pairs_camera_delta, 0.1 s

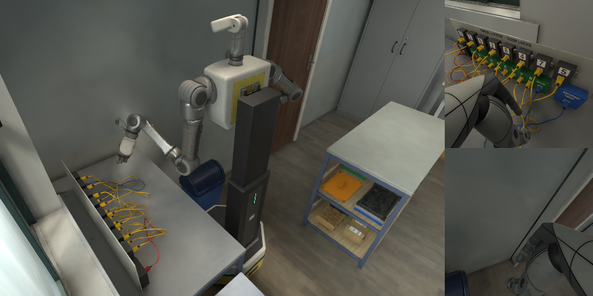R 80 -196 1941, -21 77 61, 11 -60 79, 17, tips 15 27 134, 16 75 135, 7 46 80, -11 44 71. L -553 56 1450, -52 54 66, -4 -79 61, 15, tips 15 -29 134, 16 -72 135, 6 -47 80, -11 -43 72. Base. Camera 1146, 4 -79 -61

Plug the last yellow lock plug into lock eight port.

R: position x=+0 y=+0 z=+0 grip=+1 thumb thumb_x=+0 thumb_y=+0 thumb_z=+0 index index_x=+0 index_y=+0 index_z=+0 middle middle_x=+0 middle_y=+0 middle_z=+0 ring ring_x=+0 ring_y=+0 ring_z=+0 | L: position x=+8 y=-27 z=+24 rotation rx=-1.3 ry=+8.7 rz=+4.2 grip=-1 thumb thumb_x=+0 thumb_y=-1 thumb_z=+0 index index_x=-1 index_y=+0 index_z=+0 middle middle_x=+0 middle_y=+0 middle_z=+0 ring ring_x=+0 ring_y=+0 ring_z=+0
